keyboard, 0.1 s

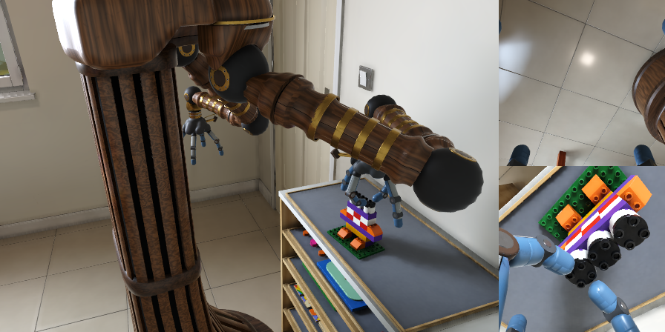R 325 611 1029, -3 100 0, 90 2 43, 27, tips 0 -24 163, 115 0 177, 0 24 162, -116 0 177. L -277 752 1806, 0 100 -1, 99 0 -11, 195, tips 0 110 179, 110 0 179, 0 -110 179, -110 0 179. Base. Camera 767, -2 42 91, 100 4 0

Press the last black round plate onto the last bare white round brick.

R> a6 r13 w2 z14 thumb 0 -3 0 index 8 0 -4 middle 0 3 0 ring -9 0 -5
